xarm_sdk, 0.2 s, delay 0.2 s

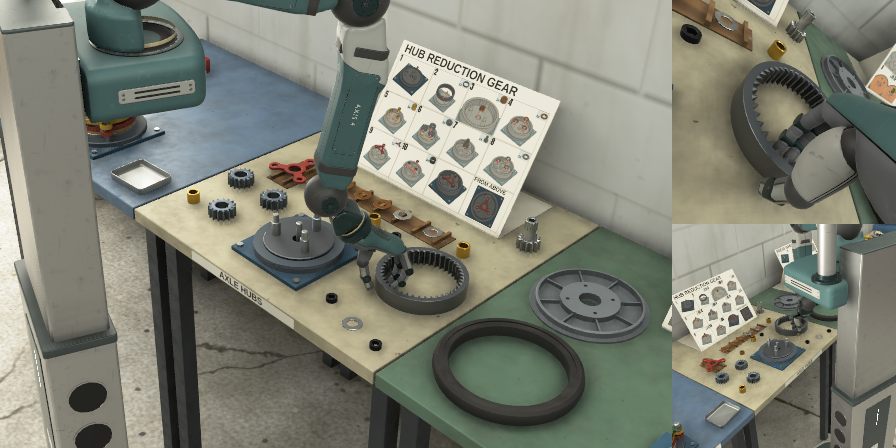R 462 -79 21, 0 0 -100, 97 -23 0, 28, tips 15 25 125, 21 68 126, 4 69 125. Base. Camera -263 -1368 1084, 37 76 -54, 91 -42 3
arm.set_servo_cartesian([462.0, -78.8, 20.9, -179.8, 0.1, 76.9])
arm.set_gripper_position(251)
arm.move_thumb(14.9, 25.3, 124.6)
arm.move_index(21.1, 68.3, 125.7)
arm.move_middle(4.2, 69.0, 125.4)
base.move(0.0, 0.0, 0.0)

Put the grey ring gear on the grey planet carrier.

arm.set_servo_cartesian([462.1, -78.8, 20.9, -179.8, 0.1, 76.9])
arm.set_gripper_position(120)
arm.move_thumb(15.0, 33.1, 124.6)
arm.move_index(21.1, 59.5, 125.8)
arm.move_middle(4.2, 61.6, 125.4)
